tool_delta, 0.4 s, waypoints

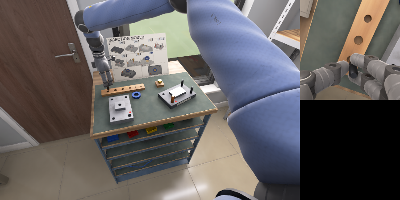R -268 523 701, 0 100 0, 55 0 -84, 0, tips 0 -13 176, 15 9 178, -15 8 178. Camera 617, 0 69 72, 100 0 0

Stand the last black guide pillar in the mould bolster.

R617597471500500500500t500503499i500497499m500498499
